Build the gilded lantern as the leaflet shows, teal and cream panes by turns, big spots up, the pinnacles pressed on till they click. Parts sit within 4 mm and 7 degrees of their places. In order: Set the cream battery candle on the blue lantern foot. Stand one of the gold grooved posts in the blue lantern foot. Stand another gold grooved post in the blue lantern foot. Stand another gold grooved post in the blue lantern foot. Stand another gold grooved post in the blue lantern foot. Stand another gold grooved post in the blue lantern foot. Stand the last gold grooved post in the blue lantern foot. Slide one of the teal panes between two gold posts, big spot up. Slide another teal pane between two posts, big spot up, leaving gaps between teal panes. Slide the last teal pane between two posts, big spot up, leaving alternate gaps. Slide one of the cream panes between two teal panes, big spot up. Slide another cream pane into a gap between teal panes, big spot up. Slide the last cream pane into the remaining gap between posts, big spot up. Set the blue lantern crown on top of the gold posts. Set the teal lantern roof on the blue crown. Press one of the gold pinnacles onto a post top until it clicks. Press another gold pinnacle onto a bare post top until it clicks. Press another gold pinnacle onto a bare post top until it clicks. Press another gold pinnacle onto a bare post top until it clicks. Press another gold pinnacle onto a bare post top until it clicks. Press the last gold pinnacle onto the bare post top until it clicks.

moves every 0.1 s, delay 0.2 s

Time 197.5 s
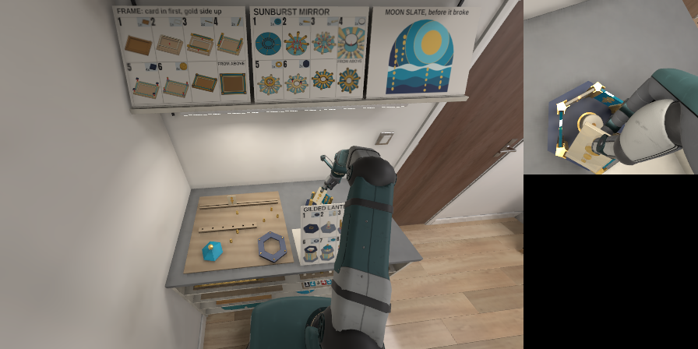C542 R583673413449584483574553542000t515541625i516555626m506544567e566571332

R496499498506499498500
R497498492511500496500
R498499491509500497500
R499502494504500499500
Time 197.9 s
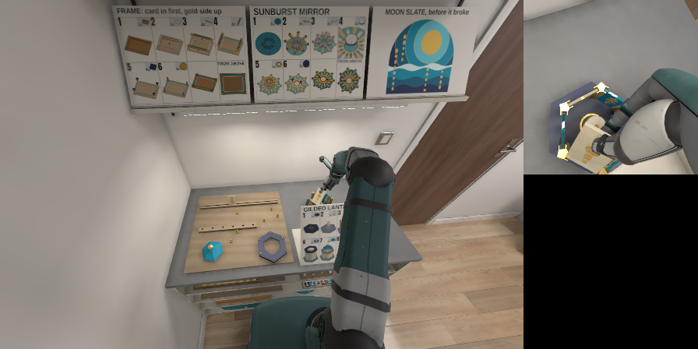C542 R582673412451586487574549545000t515541625i516555626m506544567e564567329

R497503496
R493501494
R489498491
R486499489499500501500
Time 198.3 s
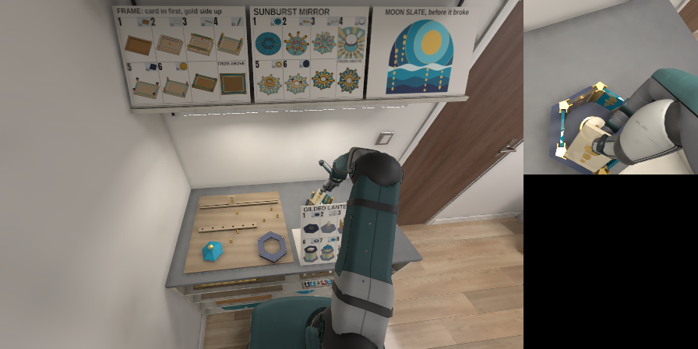C542 R581674410453588493575545548000t515541625i516555626m506544567e563564327

R486501490
R488502491
R490503492499500501500
R491504493
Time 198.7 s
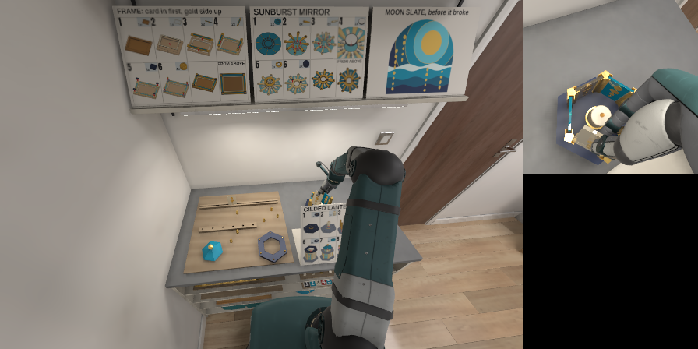C542 R576673406452587492575545548000t515539625i516555626m506544567e561561325

R494503496
R496501498
hold
hold
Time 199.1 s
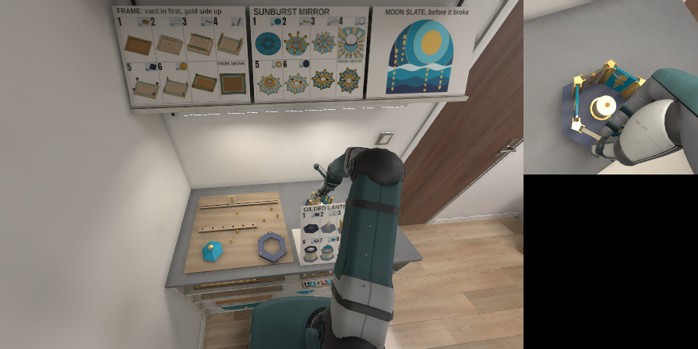C542 R573674404452587492575546548000t515538625i516555626m506544567e560560325

R499506500
R500513500
R501520500
R501524500
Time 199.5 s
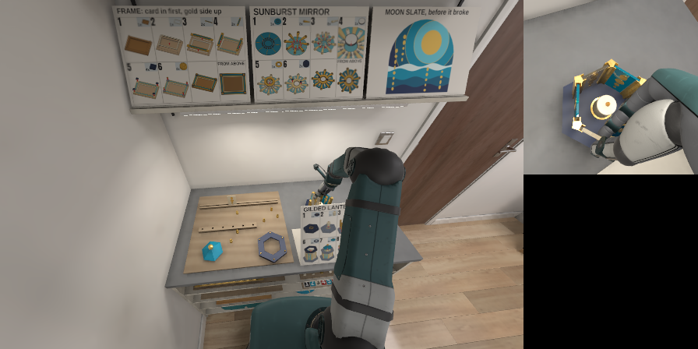C542 R573676404452587492575546548000t515538625i516555626m506544567e561561326

R502526501
R503526502500500500500
R503524503
R503520503
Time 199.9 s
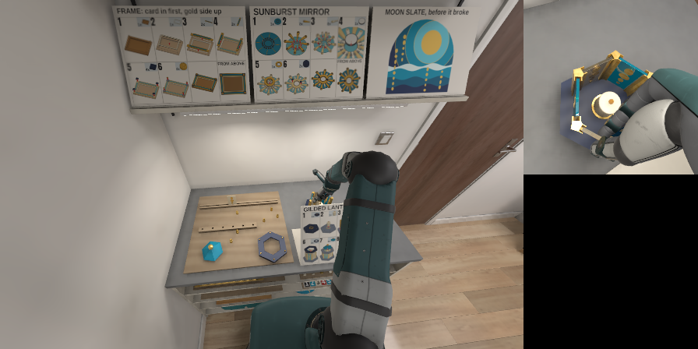C542 R574685404452587492575546548000t515538625i516555626m506544567e562567330

R503514502
R502508501
R500503501
hold
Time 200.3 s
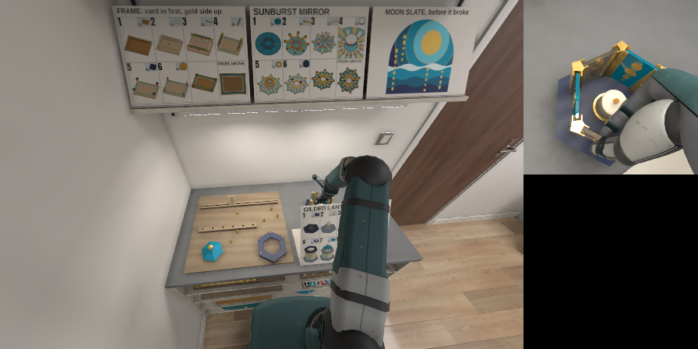C542 R576693405452587492575546548000t515538625i516555626m506544567e564572333

R499501500t502510497i501495499
hold
Rt501507498i500496499
Rt501502499i500498499
Rt500499500i500501499
